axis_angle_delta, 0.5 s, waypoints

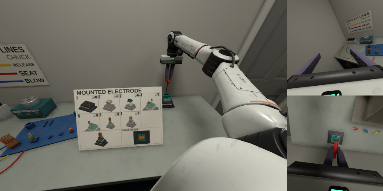R 487 -607 1085, 0 0 -100, 61 79 0, 15. L 399 490 1340, 94 21 -27, 11 -93 -34, 128. Base. Head -42 34. Camera 136 -59 1374, 62 -55 -56, -67 -74 0

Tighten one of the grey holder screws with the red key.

right position: 0.0 0.0 -0.6; rotation: 0.00 0.01 -1.00 13.4; gripper: 0.0
left position: 0.0 0.1 0.0
base: 0.0 0.0 0.0
head: 0.1 0.0
